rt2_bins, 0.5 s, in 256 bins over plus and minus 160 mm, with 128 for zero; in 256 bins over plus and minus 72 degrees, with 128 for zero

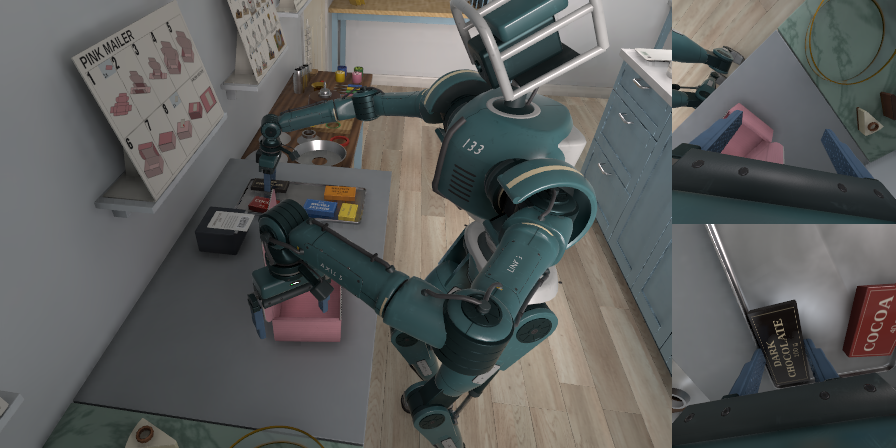R 544 -500 24, 10 -4 -99, 26 97 -1, 54. L 482 266 235, -1 1 -100, 92 39 0, 110. Base. Camera 466 808 869, -9 -78 -62, -99 11 0

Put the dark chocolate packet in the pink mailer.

0 126 128 194 128 128 128 152 128 128 128 128 128 128 0 128 128 128
